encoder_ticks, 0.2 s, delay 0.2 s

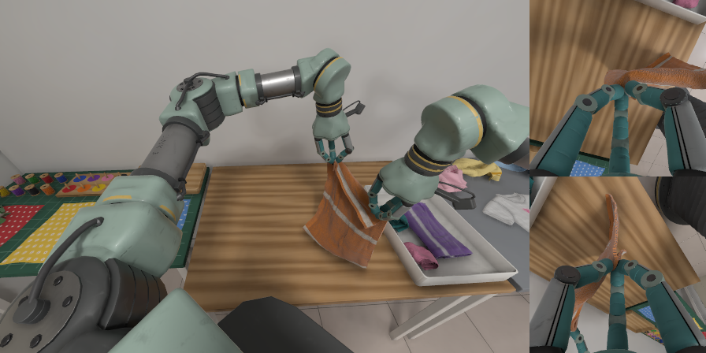R joints 100 14 -84 93 -119 108 77, 497 27 1088, 9 14 -99, -85 52 0, 1, tips 0 -15 147, 6 2 149, -4 2 149. L joints 104 38 -90 86 -115 100 -73, 604 192 1113, 25 -16 -96, -5 -99 15, 4, tips 0 19 147, 3 2 147, -7 2 149. Torso joints 393. Base. Head 37 39. Camera 96 53 1439, 61 47 -63, 61 -80 0
3181,2203,1093,3108,699,3276,2929,1,0,-15,147,6,2,149,-4,2,149,3230,2477,1027,3028,737,3182,1217,4,0,19,147,3,2,147,-7,2,149,393,0,0,2048,2472,2493

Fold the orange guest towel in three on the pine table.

3214,2222,1089,3088,709,3316,2951,21,0,5,136,-22,-13,128,22,-12,128,3259,2389,1012,2929,745,3190,1129,19,0,2,138,-22,13,128,22,13,128,393,0,0,2048,2471,2493
